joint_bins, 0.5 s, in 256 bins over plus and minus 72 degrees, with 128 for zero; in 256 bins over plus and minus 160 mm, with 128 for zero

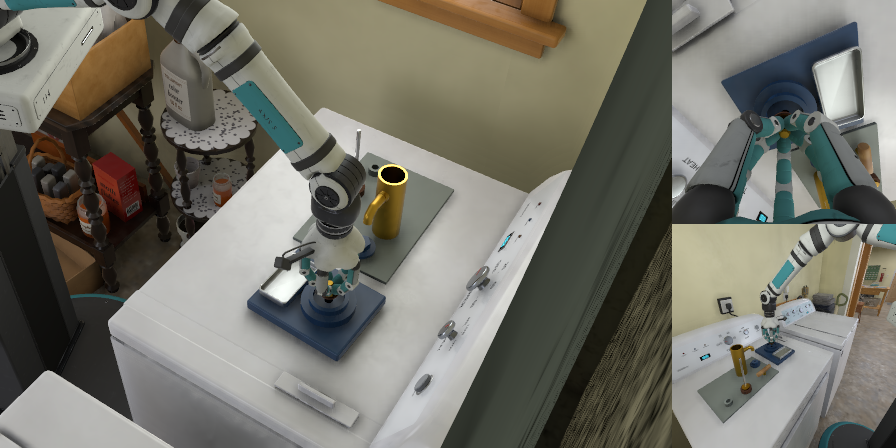R joints 15 62 73 0 46 -95, 683 -167 88, -1 1 -100, 18 98 0, 7, tips 0 -11 145, 11 -4 145, 7 10 145, -7 9 145, -10 -3 145. Torso joints 918. Base. Camera 791 -1041 1190, -8 68 -73, 98 17 5

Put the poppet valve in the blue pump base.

128 128 128 128 128 128 37 128 128 128 128 128 128 128 128 128 128 128 128 128 128 128 128 128 128 128
